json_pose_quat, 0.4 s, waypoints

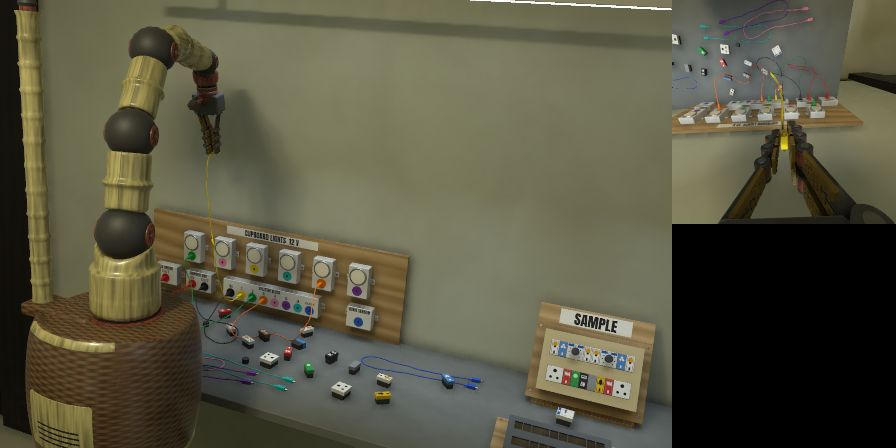R 675 162 622, 24 0 -97, 1 100 1, 11. Base. Camera -1093 -902 968, 91 32 -27, 35 -93 8
{"arm": {"position": [0.675, 0.162, 0.622], "rotation": [0.122, 0.005, 0.993, 0.002], "gripper": 0.011}, "base": [0.000, 0.000, 0.000]}

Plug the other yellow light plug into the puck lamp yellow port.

{"arm": {"position": [0.681, 0.078, 0.506], "rotation": [0.121, 0.004, 0.993, -0.002], "gripper": 0.000}}
